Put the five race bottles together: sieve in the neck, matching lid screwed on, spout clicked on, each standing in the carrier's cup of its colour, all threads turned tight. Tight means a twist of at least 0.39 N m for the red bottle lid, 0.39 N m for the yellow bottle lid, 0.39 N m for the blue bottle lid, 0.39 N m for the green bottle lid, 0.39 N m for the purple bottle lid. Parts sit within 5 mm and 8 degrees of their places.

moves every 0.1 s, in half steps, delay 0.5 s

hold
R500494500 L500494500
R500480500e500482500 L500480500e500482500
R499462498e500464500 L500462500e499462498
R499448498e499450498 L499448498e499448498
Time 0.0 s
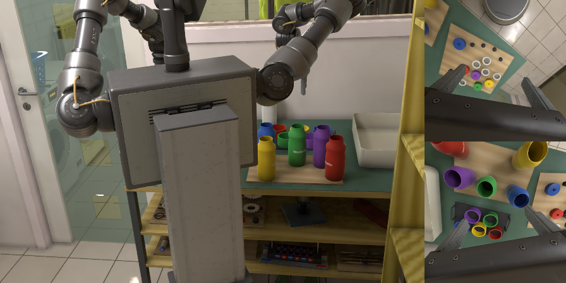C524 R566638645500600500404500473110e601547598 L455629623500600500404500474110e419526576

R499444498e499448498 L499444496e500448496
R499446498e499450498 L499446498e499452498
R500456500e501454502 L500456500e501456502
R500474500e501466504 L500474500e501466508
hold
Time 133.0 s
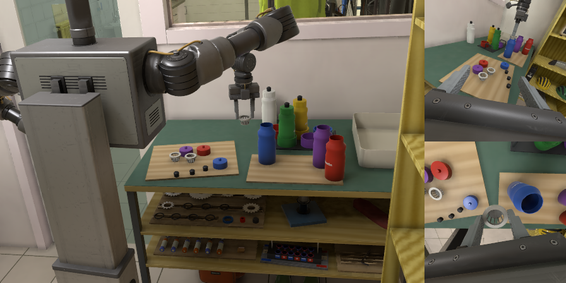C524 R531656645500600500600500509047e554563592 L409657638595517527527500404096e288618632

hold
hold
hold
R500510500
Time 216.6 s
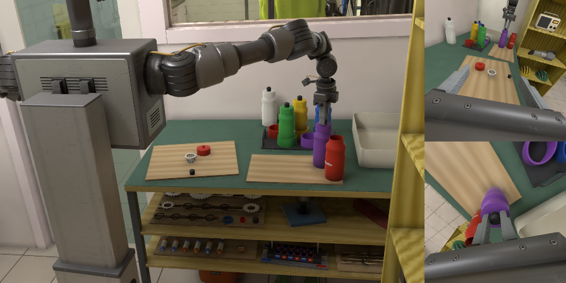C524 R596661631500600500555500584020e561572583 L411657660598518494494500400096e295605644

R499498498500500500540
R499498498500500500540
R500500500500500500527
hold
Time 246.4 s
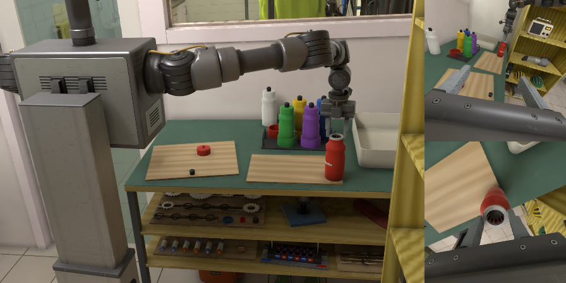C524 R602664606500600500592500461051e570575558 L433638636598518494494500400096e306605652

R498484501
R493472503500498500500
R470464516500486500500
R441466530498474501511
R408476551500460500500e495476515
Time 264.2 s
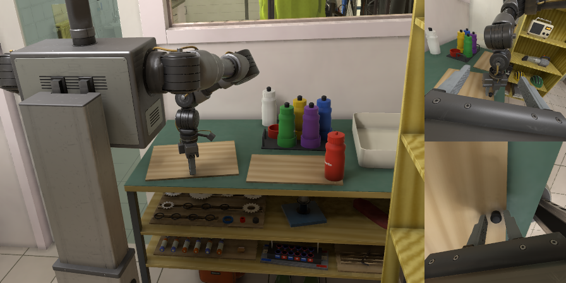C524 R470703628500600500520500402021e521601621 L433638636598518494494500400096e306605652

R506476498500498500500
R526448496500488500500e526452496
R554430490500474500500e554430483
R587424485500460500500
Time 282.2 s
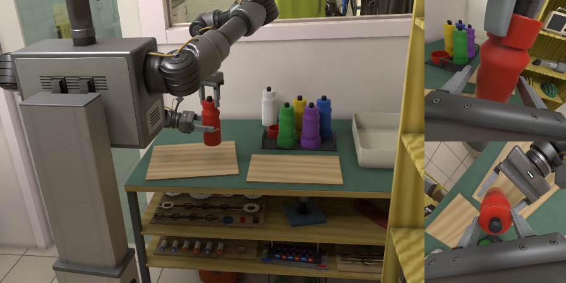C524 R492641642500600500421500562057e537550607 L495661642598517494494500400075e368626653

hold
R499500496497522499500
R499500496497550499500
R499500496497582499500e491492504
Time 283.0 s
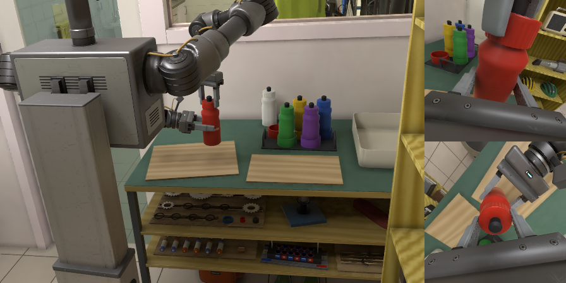C524 R491641642500600501427499568057e537550607 L495660641598517494494500400067e368626653

R500502496497622499500e501506502
R500502496497622499500
R499500496497622499500e492488501
R499500496497622499500 L499500503
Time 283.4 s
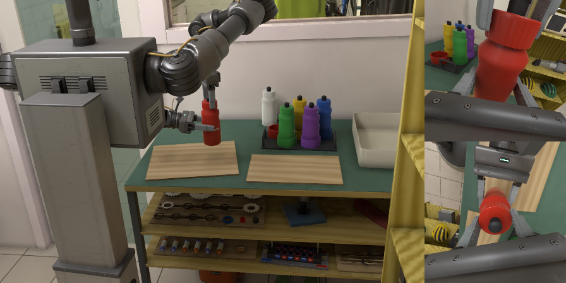C524 R491641642500600501486499599057e536549607 L495660641598517494494500400067e368626652

R499500496497622499500e494494502
R499500496497624499500
R501500497497624499500
R499500498497622499500e495498504
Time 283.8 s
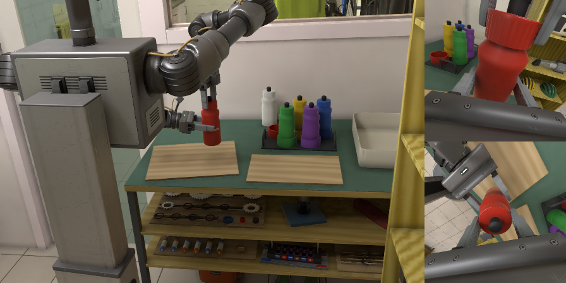C524 R491641642500600501561499579057e537550607 L495661641598517494494500400067e368626653

R499500496498622501500e492488501
R499500496497622499500
R498500494497624499500
R499500496498622501500e501508502
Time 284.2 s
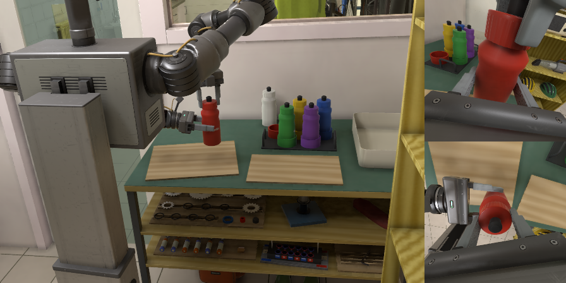C524 R491641642501600501599499510057e537550608 L495660641598516494494500400067e368626652

R500500496498624501500
R501500497498622501500e496492500
R499500496497624499500e496486500
R499500496497622499500
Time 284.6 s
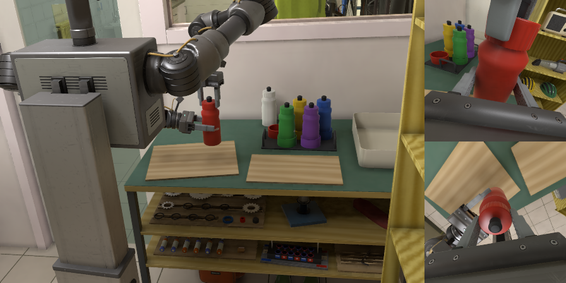C524 R491641642501600501577500436057e536550608 L495660641598517494494500400067e368626652

R497500497497618499500
R499500496498598501500
R501500497498574501500e500500500
R501500497498552501500
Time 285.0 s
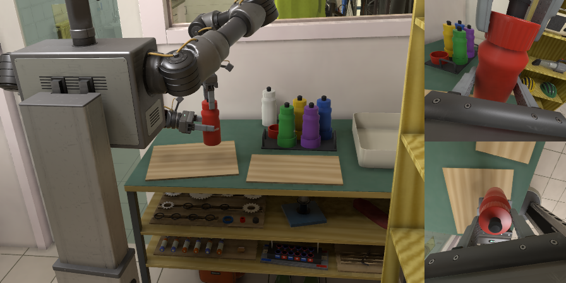C524 R492642642500600501507501400057e536549607 L495661641598517494494500400067e368626653

R499500498497540499500
R497498499497528499500
R497498499
R500500500500498500500 L500500500500500500500
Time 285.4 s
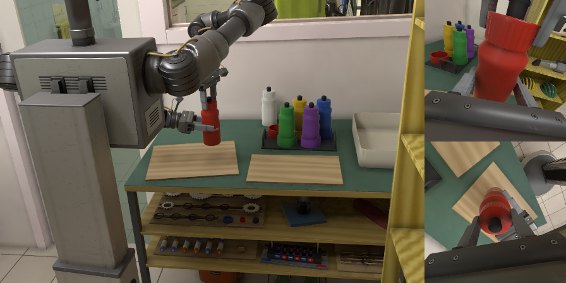C524 R491641642500600501441501419057e537551608 L495660641598517494494500400067e368626653

hold
R501500497
hold
R499498498500498500500
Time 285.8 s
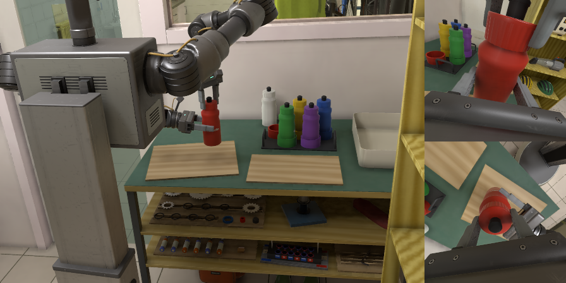C524 R491642642501600500427501431057e536550608 L495661641598517490490499401068e368625653

R497498499500500500500
R499500498499506503500
R500500500499510503500
hold
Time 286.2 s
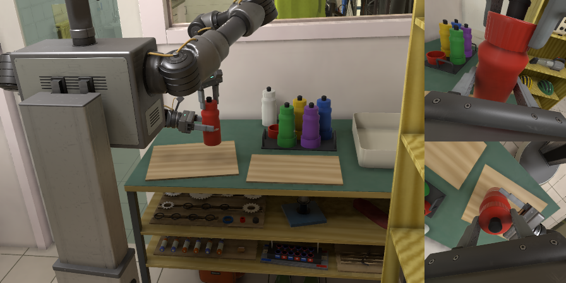C524 R491642642501600500428501431057e536550608 L495661641598517490490500400067e369625653

R500498500499508503500
hold
hold
R498500501500504500516
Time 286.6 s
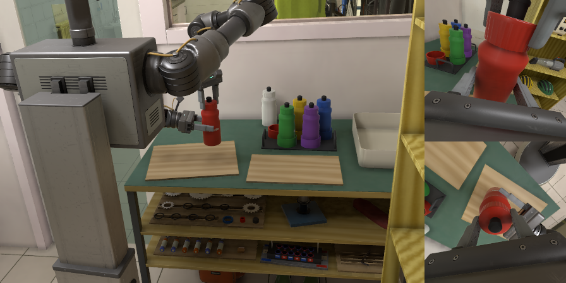C524 R491642642501600500427501432057e537551608 L495661641598517489489499401067e369624653

hold
R500500500
hold
hold
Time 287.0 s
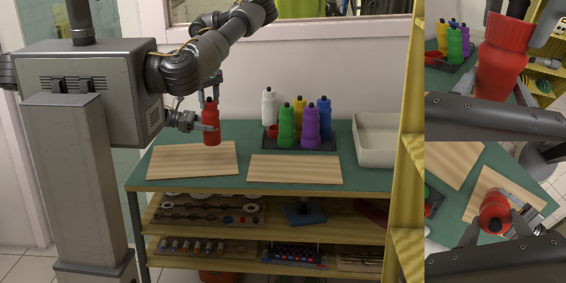C524 R491642642500600500426500433057e537551608 L495661641598518487487499401067e369624653

hold
R499500498500498500500
R499500498500488500500
R499500498500474500500
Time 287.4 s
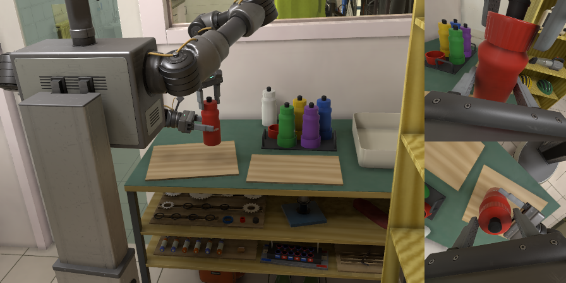C524 R491642642500600500425500434073e537551608 L495661641598517490490499401067e369625653

R500500500497452497500
R500500500495432493500
R500498500494412485500e458476523
R500498500493402477500e438460529
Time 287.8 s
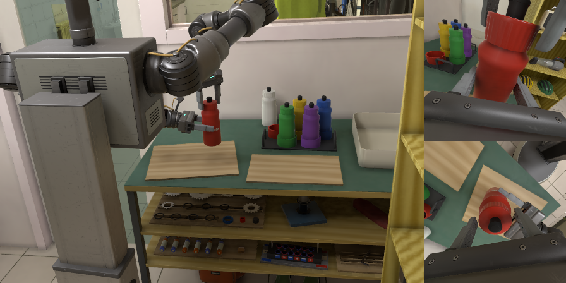C524 R491642642500600500427500432073e537551608 L495661641598517490490499401067e369625653

R500498500496400467500e414444534
R500500500498406462500
R502498499505412457500 L497498499
R503498501511420457500e417476530
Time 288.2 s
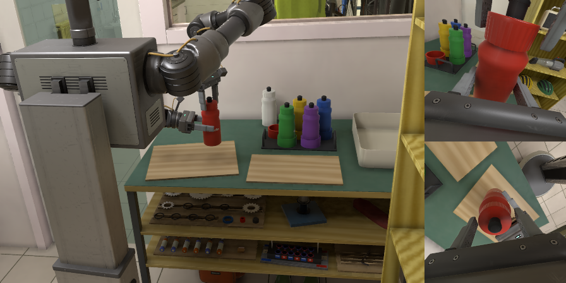C524 R492642642505600498460500408073e533549610 L495661641598517490490499401067e369625653

R503498501515432462500e417474524
R501498504516446470500e419472517
R501498502513464480500
R500498500508478488460
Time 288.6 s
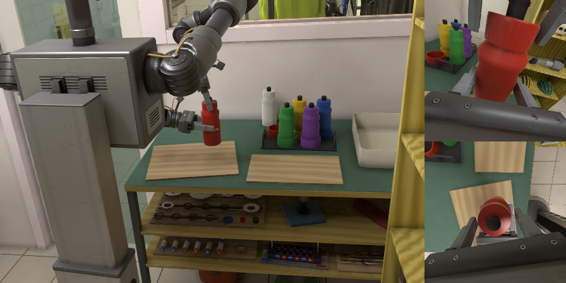C524 R492642642528596506522500403073e518541616 L495661641598517490490499401067e369625653

R499500498504492494460
R500500500501498497460
R502500499500500500460
R500500500500500500490
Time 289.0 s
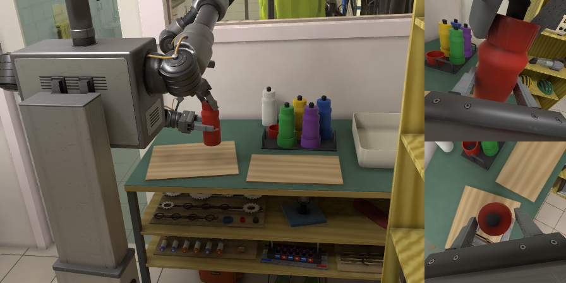C524 R492641642541587529558500418073e503536620 L495661641598517490490499401067e368625653

R499500498500500500490
R499500498500500500490
hold
hold
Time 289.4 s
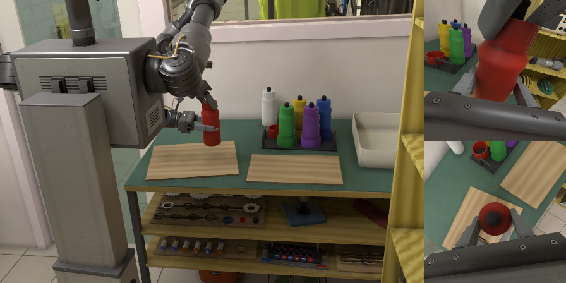C524 R492641642542585532561500421057e501536621 L495661641598517490490500401067e369625653

hold
hold
L500498500499500498528
hold
hold
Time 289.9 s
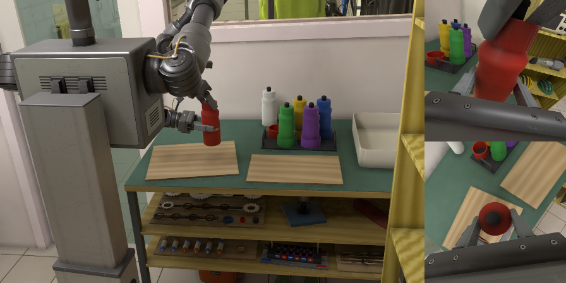C524 R492641642542585532561500421057e501536621 L495661641598517490490500401067e369625653

hold
hold
hold
L496500500
L483498500
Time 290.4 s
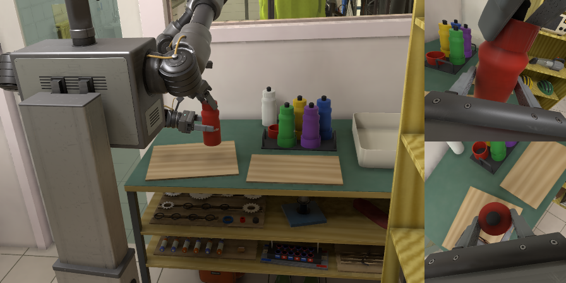C524 R492641642542585532561500421057e501536621 L495660641598517490490500401087e369625653

L462494502
L436488506
R501498504 L418486509
R511500511499498498500 L419486508
R527502526499496498500 L439488505502500499500
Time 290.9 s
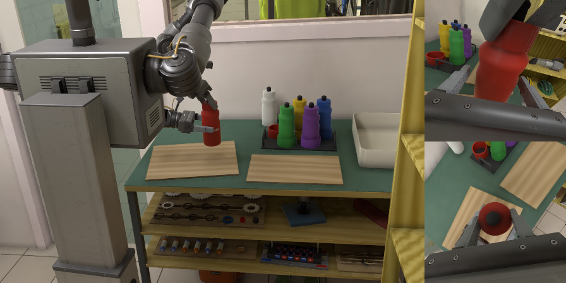C524 R492642642542585532561500421057e502536621 L495661641598517490490499401095e368625653

R553504548500492500500 L475494501
R578506568501488502500e590516471 L502500499
R598508586501484502500e614534462
R606510596500480500500e619548458
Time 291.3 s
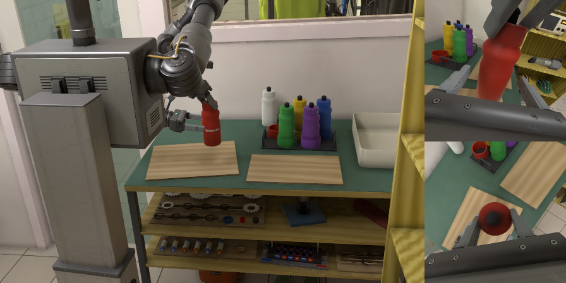C524 R492641643542585532561500421057e503537621 L482659642598517490490499400095e354623656

R609510601500480500500e620568455
R607508602502480499500e605578456
R609506601502480499500e582572463
R609506601503480501500e562568471
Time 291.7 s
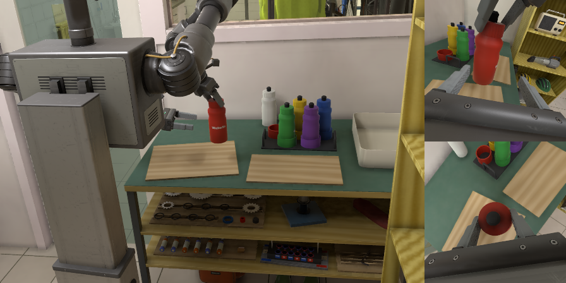C524 R503642652540585534565499424057e518540616 L477657643598516490490500400095e351622656

R611508602503480501500e540558482
R609510601503480501500e516548498
R607508602504480499500e495542515
R600508600504480499500e480554531
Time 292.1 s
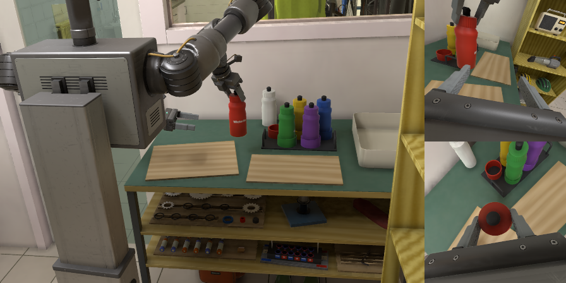C524 R524644671535585538574499433057e537554608 L478658643598517490490500400095e351622656

R592518591502482499500
R574528574502486499500
R549534547502490499500
R520528524
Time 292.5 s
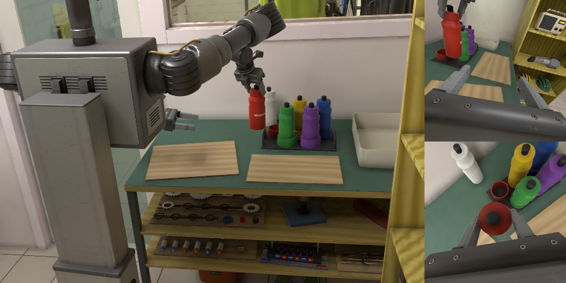C524 R545646690529586542582500443057e541563608 L478658643598517490490500400095e351622656

R504516509
hold
hold
hold
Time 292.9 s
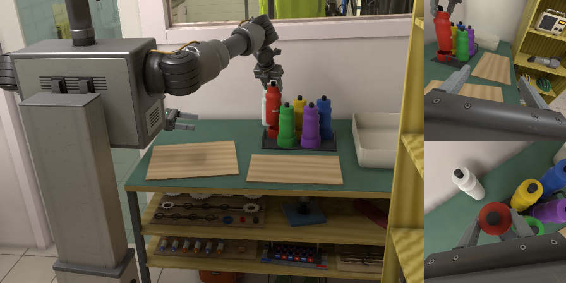C524 R562651706525585546588500452057e534575616 L478658643598517490490500400095e351622656

hold
R496510501
R494518502
R494522502
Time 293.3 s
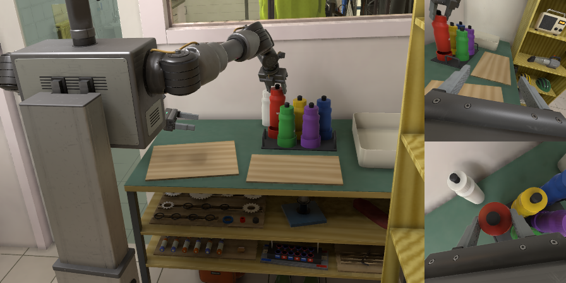C524 R564654708525585546588500453057e532578617 L478658643598517490490500401095e351622656

R496518501
R498516501
R500516500
hold
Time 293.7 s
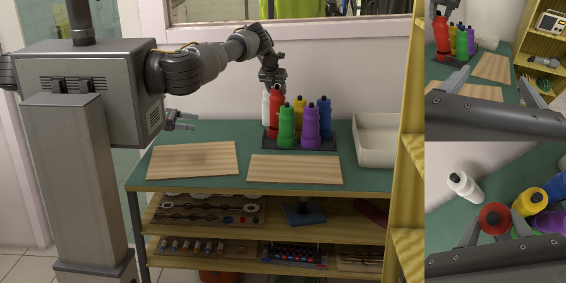C524 R564656708524585546588500453057e532579617 L478658643598517490490500401095e351622656

R499510498
hold
hold
R503510501
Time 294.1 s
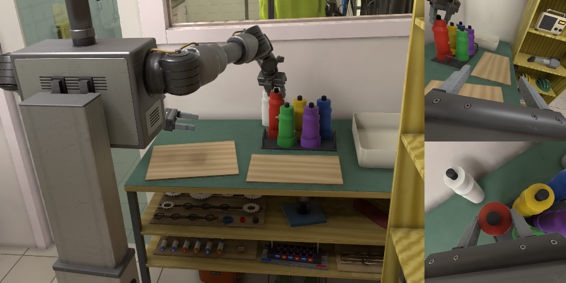C524 R563658708524585547588500453057e531581618 L478658643598517490490500401095e351622656

R504510500
R507510502
R507510502
hold
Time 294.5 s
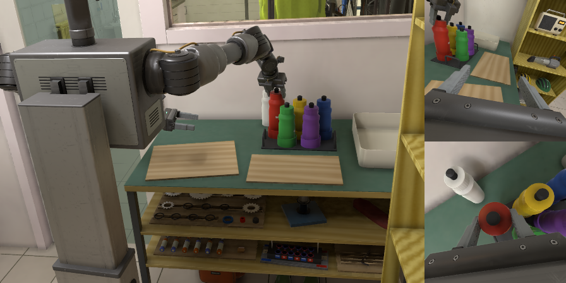C524 R563658708524585547588500453057e531581618 L478657642598516490490500401095e351622656

hold
hold
R508508499
R510510498
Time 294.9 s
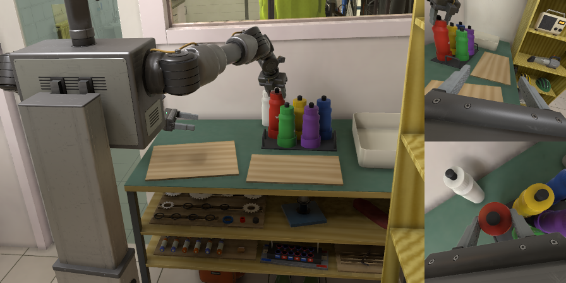C524 R564659708523585547589501453057e531582618 L478657642598516490490500401095e351622656

R512510497
R508506499
hold
R507496497500500496500
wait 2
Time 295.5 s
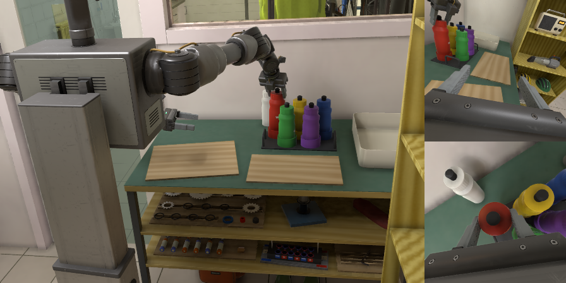C524 R565660708523585547589501454057e531583618 L478658643598516490490500400095e351622656

hold
R504512499
R502526499
R500534500
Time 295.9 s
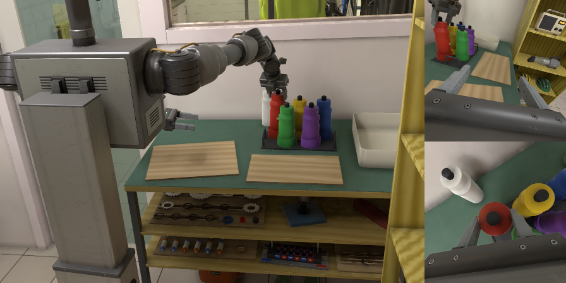C524 R565660708523585547589502454057e531583618 L478658643598516490490500400095e351622656

R500532500
R502524499
R502516499
R504506499
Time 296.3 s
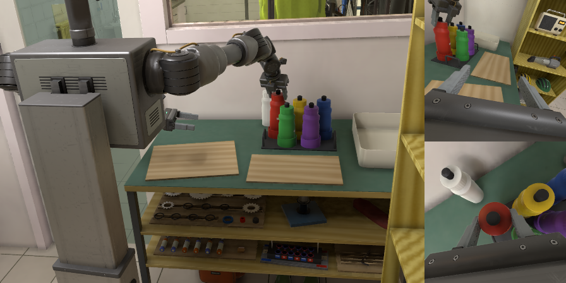C524 R565662708523585547589502454057e531584618 L478658643598516490490500400095e351622656

hold
hold
hold
R504502499499500498521
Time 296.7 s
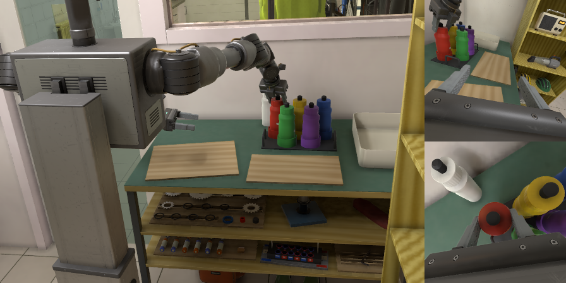C524 R564667708524585547589501454057e529588619 L478658643598517490490500401095e351622656

hold
hold
hold
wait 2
R497492499
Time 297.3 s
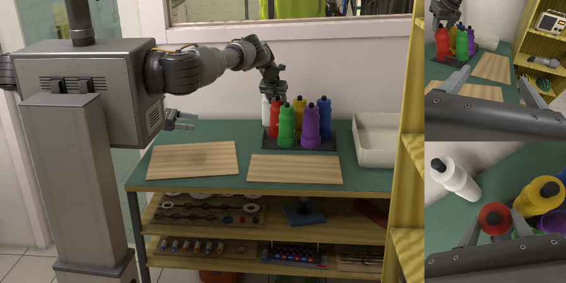C524 R564667708524585547589501454058e529588619 L478658643598516490490500401095e351622656

R497482497
R494462491
R492438484
R489416478
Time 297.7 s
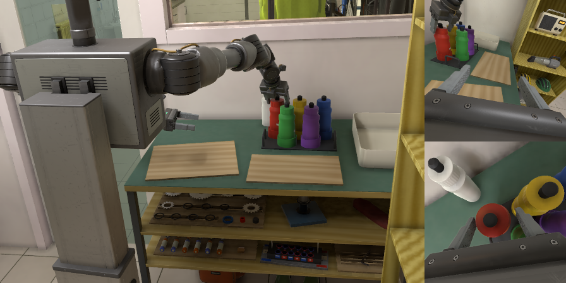C524 R565667708524585547589500454078e529588619 L478658643598517490490500401095e351622656

R489408477
R490420480
R493442488
R496468495
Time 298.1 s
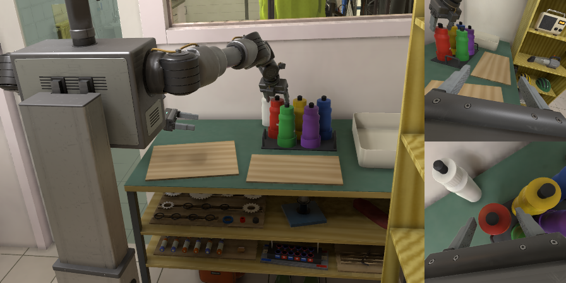C524 R564663707525585547589500454078e533582616 L478658643598517490490500401095e351622656

hold
hold
R500500500
hold
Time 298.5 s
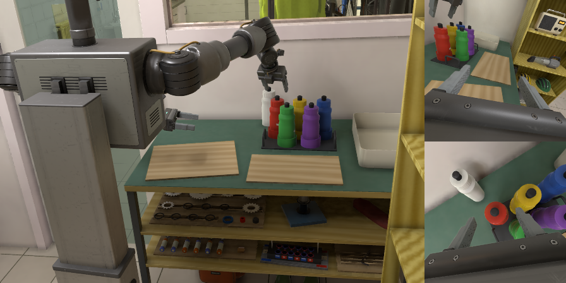C524 R562647703525585547589500454078e539570611 L478657643598516490490500401095e351622656

hold
hold
hold
hold
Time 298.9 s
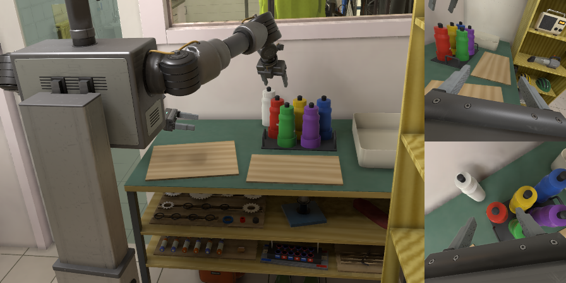C524 R562644703524585547589500454078e539569611 L478658643598517490490500401095e351622656

hold
hold
hold
hold
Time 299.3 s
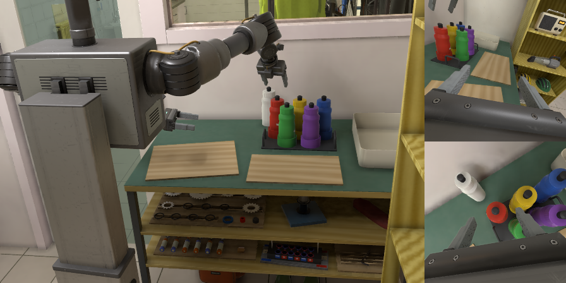C524 R562644703524585547589500454078e539569611 L478658643598517490490500401095e351622656

hold
hold
hold
hold
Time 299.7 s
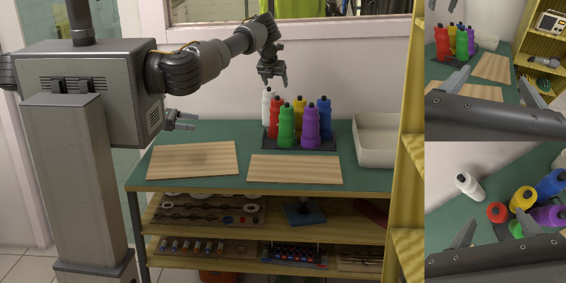C524 R562644703524585547589500454078e539569611 L478658643598517490490500401095e351622656

hold
hold
hold
hold
